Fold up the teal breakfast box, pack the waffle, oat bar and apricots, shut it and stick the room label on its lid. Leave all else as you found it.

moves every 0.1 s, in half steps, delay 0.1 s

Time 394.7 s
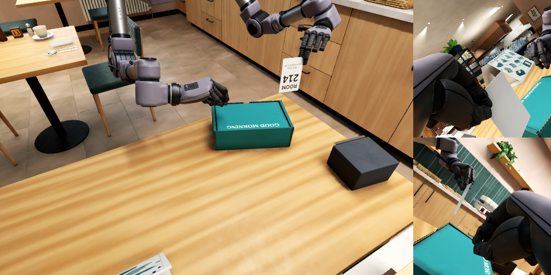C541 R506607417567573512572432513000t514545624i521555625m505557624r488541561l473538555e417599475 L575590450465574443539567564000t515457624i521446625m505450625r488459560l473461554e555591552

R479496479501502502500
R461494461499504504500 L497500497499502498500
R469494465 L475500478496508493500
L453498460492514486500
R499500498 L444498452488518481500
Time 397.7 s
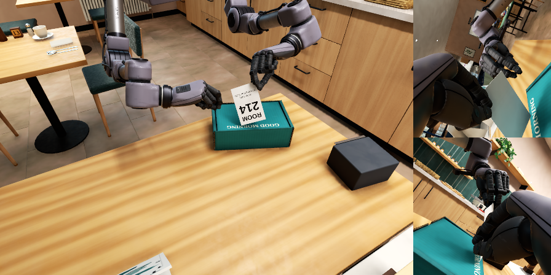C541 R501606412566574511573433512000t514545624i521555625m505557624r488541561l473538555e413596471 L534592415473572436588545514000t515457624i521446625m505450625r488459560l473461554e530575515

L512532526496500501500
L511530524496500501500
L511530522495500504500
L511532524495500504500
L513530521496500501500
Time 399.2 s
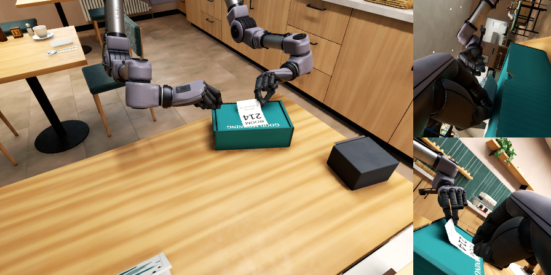C541 R500606412566574511573433512000t514545623i521555626m505557624r488541561l473538555e413596471 L541616430469559426585553506000t515457624i521446625m505450625r488459560l473461554e535590532

hold
hold
L502502499500506500500
L503502497500514500500
Rt501503499 L507500494500516500500
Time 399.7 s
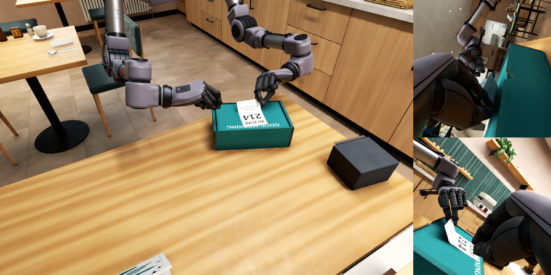C541 R500606412566574510573433512000t514545624i521554626m505557624r488541561l473538555e413596471 L541616430467559427585553504000t515457624i521446625m505450625r488459560l473461554e536589531

L507500496500516500500
L506502498500516500500
L506500498500514500500
L504498499500510500500
hold
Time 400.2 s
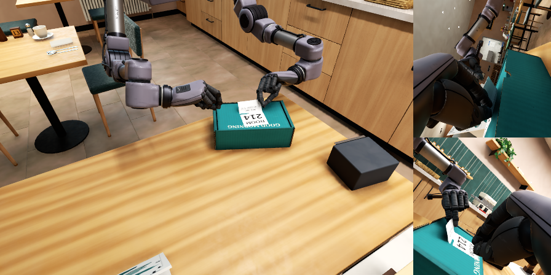C541 R501606411566574510573433512000t514545624i521555626m505557624r488541561l473538555e413596471 L542616429457559432584553492000t515457624i521446625m505450625r488459560l473461554e543576522

L501500502502500499500
hold
L500500500
hold
hold
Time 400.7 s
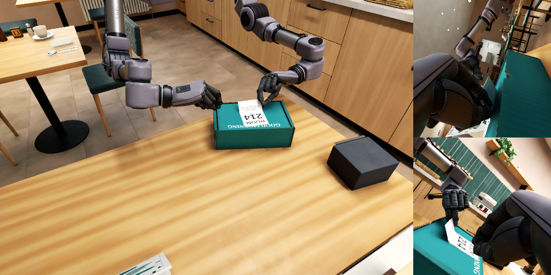C541 R501606412566574510573433512000t514545624i521555626m505557624r488541561l473538555e413596471 L542616429456559432585553491000t515457624i521446625m505450625r488459560l473461554e544574521

hold
L499498498
hold
hold
hold
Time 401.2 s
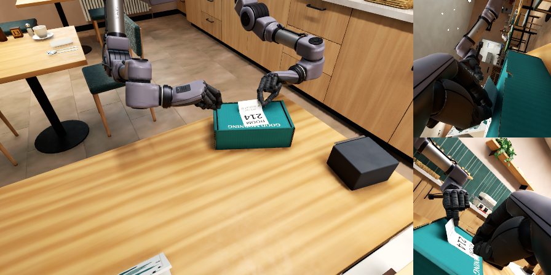C541 R501606411566574510573433512000t514545624i521555626m505557624r488541561l473538555e413596471 L542616429456559432585553491000t515457624i521446625m505450625r488459560l473461554e544574521

R525504499500502500500
R547508497
R560510497500502500500
R560510497
R557510496500502500500
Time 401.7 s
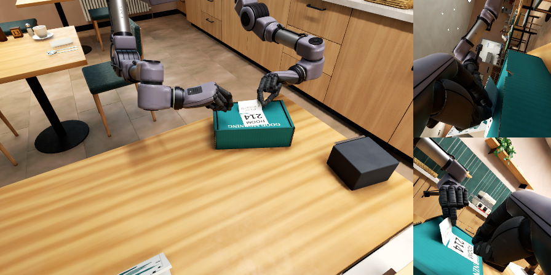C541 R510608411566574510573433511000t514545624i521555626m505557624r488541561l473538555e421596471 L542616429456559432585553491000t515457624i521447625m505450625r488459560l473461554e544574521

R557510496500504500500
R557512496
R555512496
R555518496
R549526496500502500500
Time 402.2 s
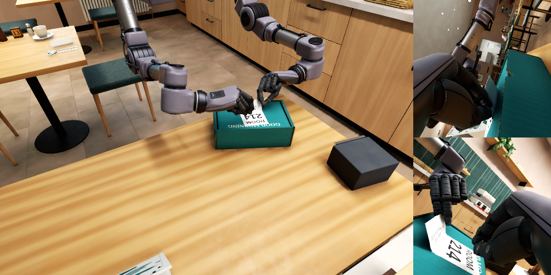C541 R526611410566574509574433510000t514545624i521555626m505557624r488541561l473538555e436593471 L542616429456559432585553491000t515457624i521447625m505450625r488459560l473461554e544574521

R535538498
R522544496
R511528486
R504512480t501503499i499493497m500497499
R499508498t501513493i499486494m500491496
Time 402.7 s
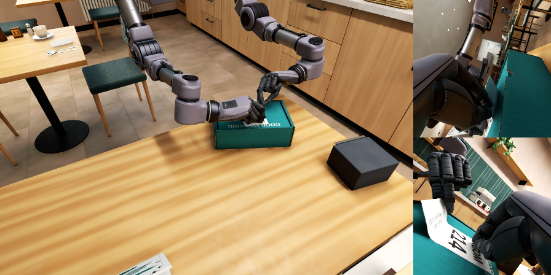C541 R533618408567574509573432509000t516550622i521558627m505558624r488541561l473538555e443587468 L542616429456559432585553491000t515457624i521447625m505450625r488459560l473461554e544574521

R498510521t503523486i498480491m500486493r500501498l500501499
R496510537t503520488i499482492m500489494r500501497l500501498
R497506540t502511494i499488495m500494497
R497506538t502505498i499491497m500496499r500501497l500501498
R496506537t501500500i499493498m500499500r500500499
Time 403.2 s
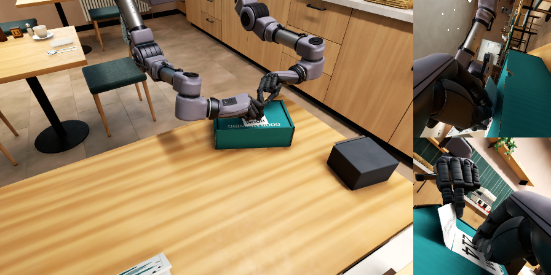C541 R533619413567574508574433509000t514552620i521556626m505555624r488542558l472539553e443591472 L542616429456559432584553491000t515457624i521447625m505450625r488459560l473461554e544574521

R497506524t502501500r500499501l500500501
Rt502503499i499491497m500497499r500499503l500499502
Rt502504499i499490497m500496498
Rt502506498i499489496
Rt502507498m500495498 L501502502502500499500
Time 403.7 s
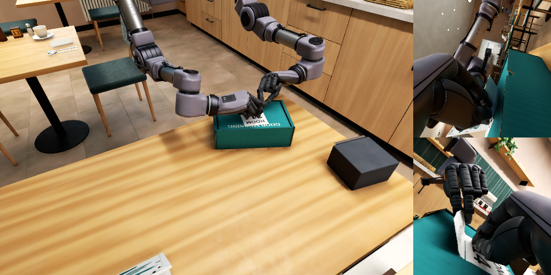C541 R533618417567574508573433509000t514552621i521557626m505556624r488542559l473539554e442595477 L542616428456559432585553491000t515457624i521447625m505450625r488459560l473461554e544574521

Rt502508497i499488495 L501500502512496499500
Rt502504498i499490496m500497498r500500498l500500499 L501498504522494498500
Rt501495501i500495499m500501500r500501497l500501498 L499498504528492496500
Rt500494501i500496499m500501500r500501498 L501496504528492496500
Rt500494502r500500501l500500501 L501496504528492496500
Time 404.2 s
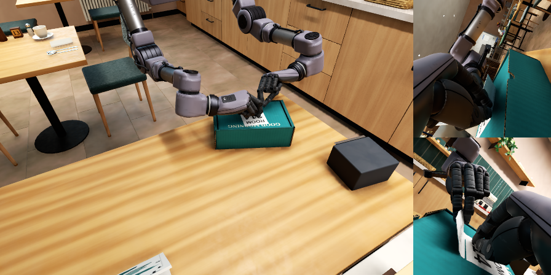C541 R533619417567574508573433509000t514551620i521558627m505557624r488542557l472540553e442595477 L542616429461571441586551504000t515457624i521447625m505450625r488459560l473461554e542577522

Rr500499502 L501496504529492498500
Rt500494502r500499502 L499496504527490498500
L500496506527490498500
Ri500496499r500500501l500499501 L498500507529490498500
L497498505529490498500
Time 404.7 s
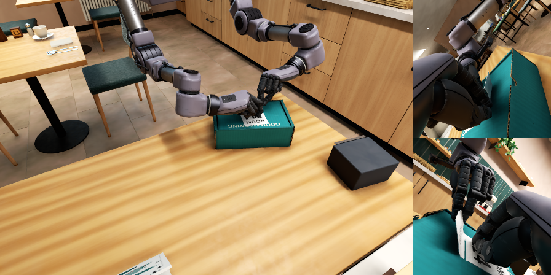C541 R533619417567574508573433509000t514551620i521557626m505557625r488541559l473539554e442595477 L543616431467584458586546524000t515457624i521447625m505450625r488459560l473461554e538578521

Rt499487503i500498500m500501501r500499507l500499505 L497498505529490498500
Rt499490503i500496500m500497501l500499505 L498498507527492498500
Rt499490503 L500500513518496499500
Rt499490503m500495500 L501500518
Rm500495499 L504502520504500499500
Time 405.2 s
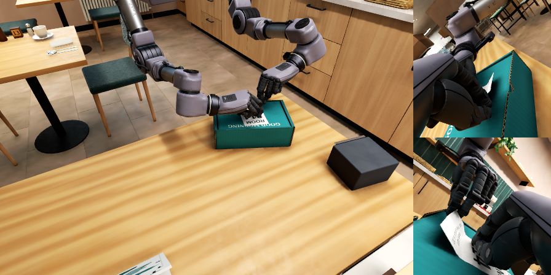C541 R533618417567574508573433509000t514549620i521556627m505556626r489540566l473538559e442595477 L543615434470592475584538538000t515457624i521447625m505450625r488459560l473461554e536577519

Rt499490503m500495499 L504502520
Rt500485503i500497499m500498499 L504500520502500499500
Rt500493502i499492498m500495498r500500499l500500499 L502500520504500499500
Rr500500498l500500498
Rt500495503i499493498m500496498r500500497 L497500505
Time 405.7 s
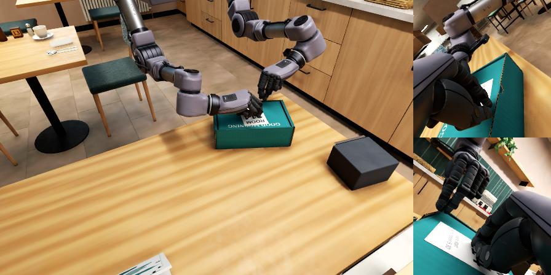C541 R533618417567574508573432509000t514547619i521554627m505553626r489540566l473538559e442595477 L544615439471593477585536540000t515457624i521447625m505450625r488459560l473461554e535581522

Rl500500498
hold
Rt501495502m500497498r500500499
Ri499493497
L499502502
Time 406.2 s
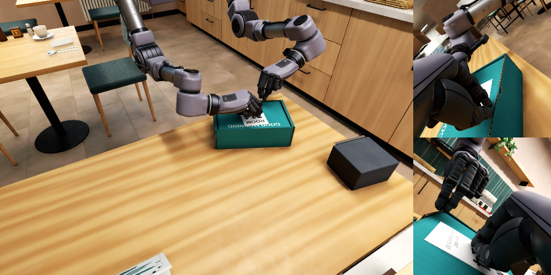C541 R533618417567574508573432509000t514547620i521553627m505552625r489540563l473538557e442595477 L544615439471593477585536540000t515457624i521447625m505450625r488459560l473461554e535581522

Rt501496502 L497502503
Rt501495503i499492498
hold
hold
Rt501495502i499493497
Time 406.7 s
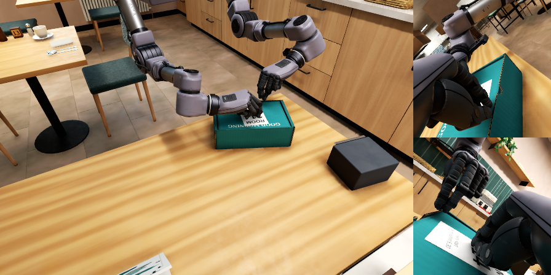C541 R533618417567574508573433509000t515548620i521554627m505553625r489540563l473538557e442595477 L544615439471593477585536540000t515457624i521447625m505450625r488459560l473461554e535582523

Rt501496502i499492497m500496498l500501500 L512488507
Rt501498502i499492497m500495498r500500499l500501499 L536464516
R493510512t501495502m500496498 L559446522
R490510528 L567440522
R487510541 L566444520
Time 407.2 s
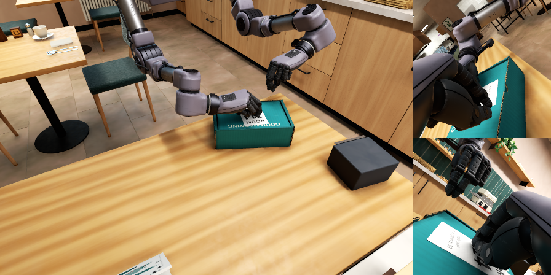C541 R533618418567574508573433509000t514548620i521554626m505553625r489540562l473538556e441595477 L553607442471593477585536540000t515457624i521447625m505450625r488459560l473461554e540580524

R487510548t501497502m500496498 L566446520
R487508548t501498502m500495498 L553458516
R489508547t502499501i499491497 L526480509
R488508537t502500500m500494497
Rt502501500i499490496m500494497r500501499
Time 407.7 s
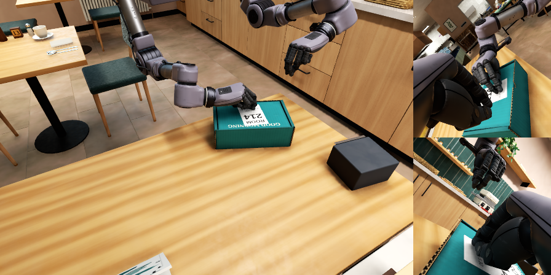C541 R530618429567574508573433509000t514548620i521554626m505552625r489540562l473538556e439602488 L565597445471593477584536539000t515457624i521447625m505450625r488459560l473461554e551572524

Rt501498501i499490497m500496498l500500499
Rt501496502i499492497 L500500500
Rr500500501l500500501
R487488506t501494502i500494498m500499499r500499501 Lt500499500i500501500m500499500r500500501l500500501
R469454509t501485503i500505500m500509500r500499503l500499502 Lt500509501i501492501m500489501r500501503l500501503
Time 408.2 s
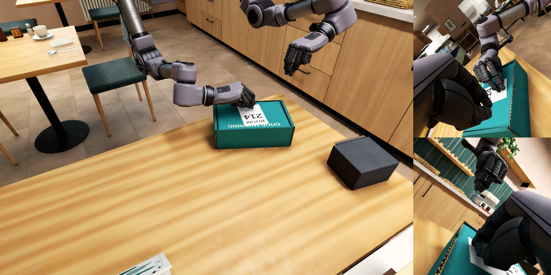C541 R530618430567574508573433509000t514546621i521553626m505552625r488541561l473538556e438603489 L565597445471593477585536539000t515457624i521447625m505450625r488459560l473461554e551572524

R445436510t501478503i502516501m500515500r500499504l500499503 Lt500520501i502483501m500478502r500501505l500501504
R418444512t500478502i502520500m500521500 Lt500523500i502483500m500480500r500501505l500501504
R403460516i502517499m500515500r500500502l500500502 Lt500515500i501487500m500486499
R399466517
R399464517t500498500 Lt500502500i500497500
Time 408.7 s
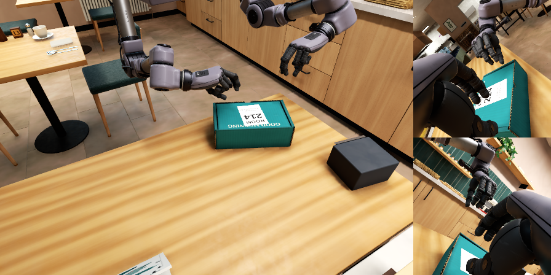C541 R511605433566574508574433509037t515520624i523572626m505573625r489540566l473538559e423606491 L565597445471593477584536539037t515479625i523428626m505427625r489460566l473462559e551572524

R399464517
R421472515
R461486509
hold
hold
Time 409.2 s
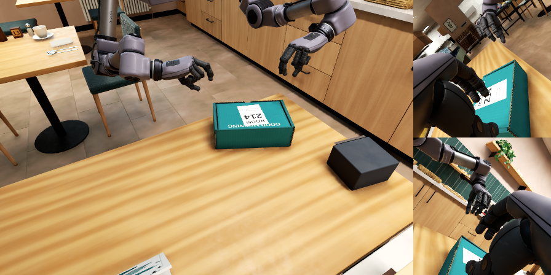C541 R492598436566574508574433509040t515519624i523575625m505574625r489540566l473538559e395603488 L564597445471593477584536539040t515480624i523426626m505426625r489460566l473462559e551572524

hold
hold
hold
R499500498
hold
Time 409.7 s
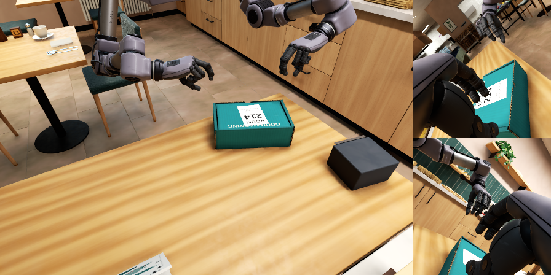C541 R492598436567574509574433509040t515519624i523575625m505574625r489540566l473538559e395603488 L565597445471593477585536540040t515480624i523426626m505426625r489460566l473462559e551572524

hold
hold
hold
hold
hold
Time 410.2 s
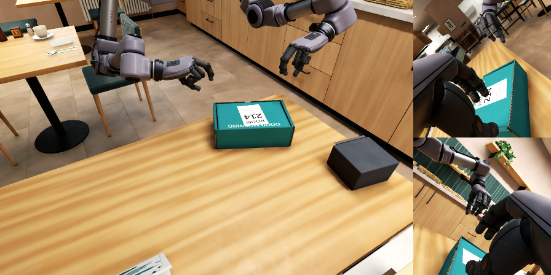C541 R492598436567574508574433509040t515519624i523575625m505574625r489540566l473538559e395603488 L565597445471593477585536540040t515480624i523426626m505426625r489460566l473462559e551572524

hold
hold
hold
hold
hold
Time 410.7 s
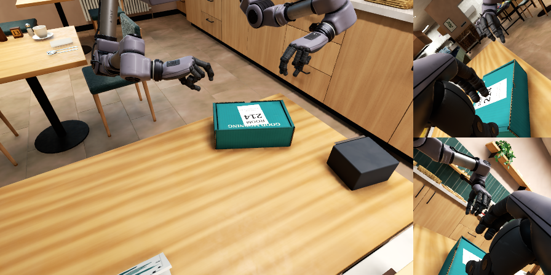C541 R492598436566574508574433509040t515519624i523575625m505574625r489540566l473538559e395603488 L565597445471593477585536540040t515480624i523426626m505426625r489460566l473462559e551572524

done
